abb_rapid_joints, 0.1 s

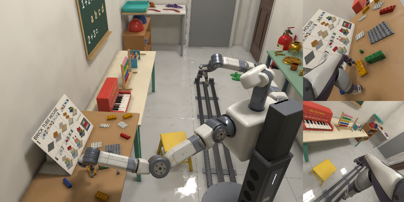R joints 100 22 -74 98 -114 99 -109, 563 -26 234, 0 0 -100, 100 0 0, 96, tips 15 -12 123, 21 106 124, 4 106 125, -13 107 122, -28 104 102. L joints -14 70 67 47 67 -84 -60, 267 858 54, -1 13 -99, -100 -10 -1, 74, tips 15 -3 124, 24 -91 126, 6 -91 125, -10 -40 66, -21 -39 60. Torso joints 500. Base. Camera -669 869 1076, 77 -31 -56, -39 -92 -2
T_ROB_R: MoveAbsJ [100.5,22.0,-73.6,98.2,-113.7,98.6,-109.2], vmax, fine, tool0;
T_ROB_R: g_MoveTo 96.0;
T_ROB_R: Set_thumb [14.9,-12.0,123.1];
T_ROB_R: Set_index [21.1,105.6,124.2];
T_ROB_R: Set_middle [3.9,106.3,125.3];
T_ROB_R: Set_ring [-12.5,106.7,121.6];
T_ROB_R: Set_little [-28.1,104.4,102.2];
T_ROB_L: MoveAbsJ [-14.4,69.7,67.3,47.5,66.7,-83.8,-60.3], vmax, fine, tool0;
T_ROB_L: g_MoveTo 73.8;
T_ROB_L: Set_thumb [15.2,-2.5,124.2];
T_ROB_L: Set_index [23.6,-91.4,125.6];
T_ROB_L: Set_middle [5.9,-91.3,125.4];
T_ROB_L: Set_ring [-9.8,-40.2,65.9];
T_ROB_L: Set_little [-21.4,-39.0,59.7];
Set_torso [499.6];
Set_base [0.0,0.0,0.0];

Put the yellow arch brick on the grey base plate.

T_ROB_L: MoveAbsJ [-8.0,75.4,56.3,38.7,73.2,-84.5,-58.9], vmax, fine, tool0;
T_ROB_L: g_MoveTo 73.7;
T_ROB_L: Set_thumb [15.2,-1.8,124.3];
T_ROB_L: Set_index [23.5,-90.8,125.5];
T_ROB_L: Set_middle [5.8,-91.4,125.4];
T_ROB_L: Set_ring [-9.9,-40.2,66.0];
T_ROB_L: Set_little [-21.1,-39.0,59.8];
Set_base [0.2,-0.2,0.0];
